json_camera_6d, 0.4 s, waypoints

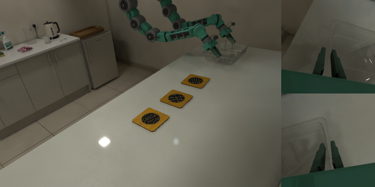R 557 -255 1484, 60 80 -5, -65 46 -60, 17. L 745 -399 1684, 59 80 -6, -65 44 -62, 17. Base. Camera 1731, -10 -85 -53
{"right": {"position": [0.557, -0.255, 1.484], "rotation": [0.458, -0.398, -0.795, -0.652, 0.458, -0.605], "gripper": 0.017}, "left": {"position": [0.745, -0.399, 1.684], "rotation": [0.470, -0.404, -0.785, -0.654, 0.439, -0.617], "gripper": 0.017}, "base": [0.000, 0.000, 0.000]}

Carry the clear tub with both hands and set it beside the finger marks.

{"right": {"position": [0.559, -0.249, 1.488], "rotation": [0.456, -0.401, -0.795, -0.653, 0.456, -0.605], "gripper": 0.036}, "left": {"position": [0.747, -0.394, 1.688], "rotation": [0.470, -0.403, -0.785, -0.653, 0.440, -0.616], "gripper": 0.036}, "base": [0.000, -0.001, 0.000]}
